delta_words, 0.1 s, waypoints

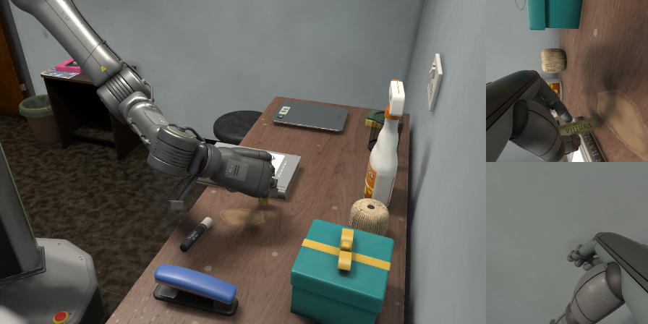R -764 265 196, 78 14 -61, -61 -3 -79, 114, tips 18 -13 147, 25 124 148, 5 125 149, -15 125 145, -33 123 122. L 41 519 730, 33 63 71, -91 0 42, 11, tips 18 -35 148, 19 -73 149, 8 -54 75, -12 -51 67, -26 -50 61. Camera 574, 0 53 85, 100 0 0

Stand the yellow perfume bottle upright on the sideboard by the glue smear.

R right 0 tipaway 0 L up 1 close 1t500499500i500501500m500501501r500500500l501501500
